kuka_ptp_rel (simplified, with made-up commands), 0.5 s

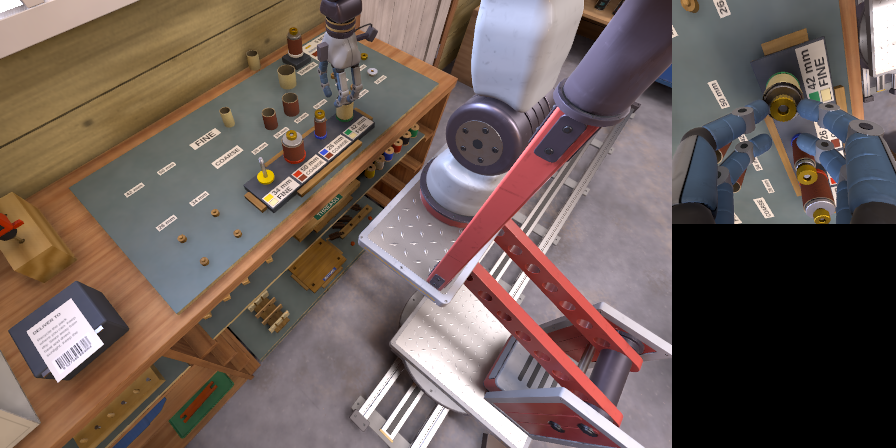R joints 6 14 135 0 31 -169, 648 -35 935, -1 0 -100, -96 29 1, 25, tips 19 -21 146, 18 20 146, -18 20 146, -18 -20 146. Torso joints 408. Base. Camera 228 465 1444, 32 -38 -87, -75 -66 1

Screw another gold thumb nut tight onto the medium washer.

PTP_REL {A1 0.74, A2 1.02, A3 -1.55, A4 -0.60, A5 0.41, A6 38.19}
GRIP(3.6)
SET_thumb({thumb_x 0.0, thumb_y 9.4, thumb_z -3.7})
SET_index({index_x 0.0, index_y -13.3, index_z -5.6})
SET_middle({middle_x 0.0, middle_y -13.4, middle_z -5.0})
SET_ring({ring_x 0.0, ring_y 13.8, ring_z -5.0})
